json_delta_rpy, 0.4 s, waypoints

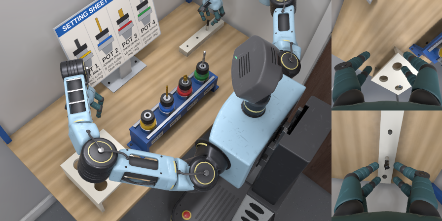R 506 -500 90, 0 0 -100, 100 4 0, 29, tips 19 -24 130, 19 22 130, -19 22 130, -19 -22 130. L 537 229 203, 0 0 -100, -83 -56 0, 70, tips 19 43 131, 19 -43 131, -19 -43 131, -19 43 131. Base. Camera -91 585 1301, 32 -41 -86, -78 -62 0

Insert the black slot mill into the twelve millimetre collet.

{"right": {"position": {"x": -0.1, "y": 0.7, "z": -14.6}, "rotation": {"roll": -0.2, "pitch": 0.1, "yaw": -0.5}, "grip": 0.18, "thumb": {"thumb_x": 0.0, "thumb_y": 2.4, "thumb_z": -0.1}, "index": {"index_x": 0.0, "index_y": -2.6, "index_z": -0.3}, "middle": {"middle_x": 0.0, "middle_y": -2.7, "middle_z": -0.3}, "ring": {"ring_x": 0.0, "ring_y": 3.2, "ring_z": -0.3}}, "left": {"position": {"x": -0.1, "y": 1.0, "z": -0.3}, "rotation": {"roll": 0.0, "pitch": 0.0, "yaw": -0.5}, "thumb": {"thumb_x": -0.2, "thumb_y": 1.0, "thumb_z": -0.1}, "index": {"index_x": 0.0, "index_y": 0.2, "index_z": 0.0}, "middle": {"middle_x": 0.0, "middle_y": -1.2, "middle_z": -0.1}, "ring": {"ring_x": 0.0, "ring_y": 0.5, "ring_z": 0.1}}}
